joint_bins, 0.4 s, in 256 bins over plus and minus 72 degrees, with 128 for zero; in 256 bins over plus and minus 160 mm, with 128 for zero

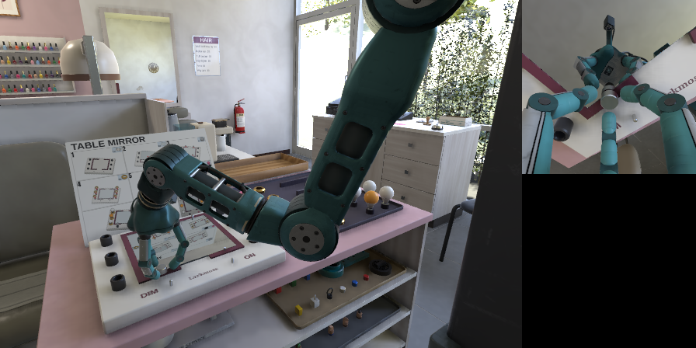R joints -44 13 103 -14 -78 -160, 406 274 52, 0 0 -100, -93 -37 0, 32, tips 0 -25 153, 21 12 153, -21 12 153. Torso joints 750. Base. Camera -177 359 427, 82 -48 -30, -51 -86 -2

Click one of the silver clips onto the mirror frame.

128 128 129 128 126 128 55 128 129 128 128 128 128 128 128 128 128 128 128 128
